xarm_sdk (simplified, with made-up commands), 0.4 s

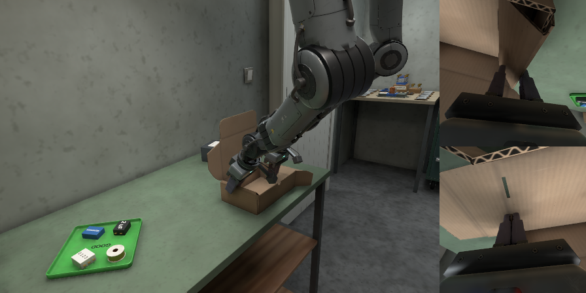R 317 -181 18, 26 -1 -97, 2 100 0, 6. L 326 35 68, 55 -10 -83, 0 99 -11, 31. Base. Camera -206 640 483, 66 -68 -32, -73 -68 -6
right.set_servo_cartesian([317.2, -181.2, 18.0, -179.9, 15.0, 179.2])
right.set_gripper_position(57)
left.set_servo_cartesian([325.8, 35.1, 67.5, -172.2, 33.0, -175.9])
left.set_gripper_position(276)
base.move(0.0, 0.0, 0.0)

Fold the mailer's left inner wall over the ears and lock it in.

right.set_servo_cartesian([315.8, -178.4, 9.0, -179.8, 15.1, 179.5])
right.set_gripper_position(0)
left.set_servo_cartesian([326.6, 33.3, 54.2, -174.3, 33.2, -176.9])
left.set_gripper_position(275)
base.move(0.1, 0.0, 0.0)
